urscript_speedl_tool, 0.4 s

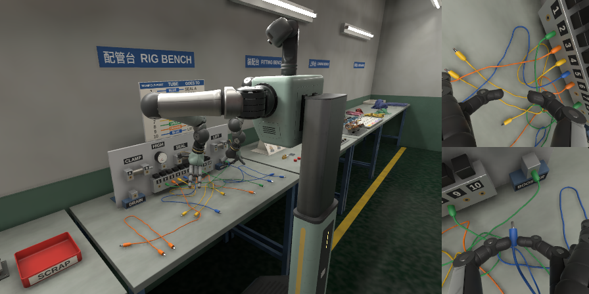R 37 541 1385, -24 86 46, 89 1 45, 7, tips 0 -16 129, 23 103 128, 0 9 131, -23 99 132. L -160 504 1130, -26 96 11, -21 -17 96, 36, tips 0 28 128, 23 -103 129, 0 -26 130, -23 -103 129. Base. Camera 637, -1 29 96, 100 2 0

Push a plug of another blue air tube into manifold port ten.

speedl(in_tool([0.059, -0.104, 0.140, 0.37, 0.28, -0.60]), a=5) # right
rq_move(255) # right
set_thumb([0.000, 0.000, 0.000]) # right
set_index([0.000, 0.000, 0.000]) # right
set_middle([0.000, 0.000, 0.000]) # right
set_ring([0.000, 0.000, 0.000]) # right
speedl(in_tool([-0.157, -0.051, -0.070, 0.54, 0.03, -1.03]), a=5) # left
rq_move(182) # left
set_thumb([0.000, 0.000, 0.000]) # left
set_index([0.000, 0.000, 0.000]) # left
set_middle([0.000, 0.000, 0.000]) # left
set_ring([0.000, 0.000, 0.000]) # left
set_base([0.000, 0.000, 0.000])
